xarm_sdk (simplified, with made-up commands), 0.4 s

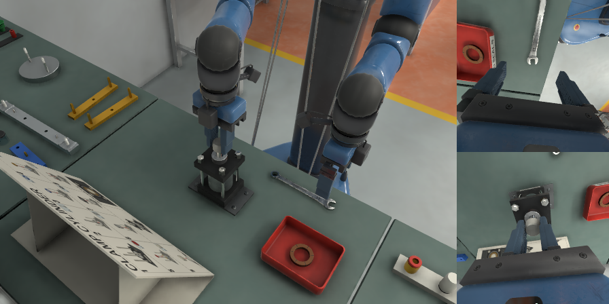R 545 39 1016, 3 0 -100, 0 100 0, 27. L 431 260 952, 0 0 -100, -100 0 0, 94. Base. Camera 977 389 1599, -54 -41 -74, -59 80 -1
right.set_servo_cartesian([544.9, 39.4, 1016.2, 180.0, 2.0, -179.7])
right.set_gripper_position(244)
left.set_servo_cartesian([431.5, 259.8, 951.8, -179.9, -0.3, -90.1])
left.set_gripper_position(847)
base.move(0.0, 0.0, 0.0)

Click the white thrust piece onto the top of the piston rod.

right.set_servo_cartesian([544.1, 39.2, 1009.4, 180.0, 1.9, -179.7])
right.set_gripper_position(3)
left.set_servo_cartesian([431.7, 259.4, 951.4, -180.0, -0.1, -90.1])
base.move(0.1, 0.1, 0.0)
